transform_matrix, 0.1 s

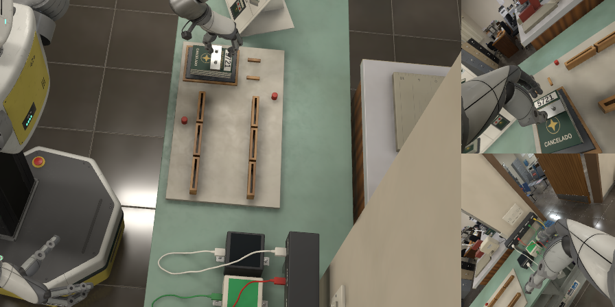R 387 -429 374, 54 76 -37, 73 -64 -26, 104, tips 9 -10 133, 25 112 135, 7 113 135, -11 113 131. L 540 379 104, 0 0 -100, -97 -23 0, 40, tips 14 -21 134, 25 -78 136, 7 -78 136, -11 -45 67. Base. Camera 720 -833 1799, -4 46 -89, 97 22 7
right matrix: 0.433 0.726 0.535 0.387 0.128 -0.637 0.760 -0.429 0.892 -0.260 -0.368 0.374; gripper: 0.104; thumb: 0.009 -0.010 0.133; index: 0.025 0.112 0.135; middle: 0.007 0.113 0.135; ring: -0.011 0.113 0.131
left matrix: 0.230 -0.973 0.000 0.540 -0.973 -0.230 0.004 0.379 -0.004 -0.001 -1.000 0.104; gripper: 0.040; thumb: 0.014 -0.021 0.134; index: 0.025 -0.078 0.136; middle: 0.007 -0.078 0.136; ring: -0.011 -0.045 0.067
base: 0.000 0.000 0.000

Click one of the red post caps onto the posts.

right matrix: 0.434 0.725 0.534 0.388 0.128 -0.637 0.761 -0.429 0.892 -0.262 -0.369 0.373
left matrix: 0.396 -0.918 -0.002 0.560 -0.918 -0.396 0.004 0.373 -0.005 0.000 -1.000 0.109; gripper: 0.039; thumb: 0.014 -0.024 0.134; ring: -0.011 -0.044 0.071
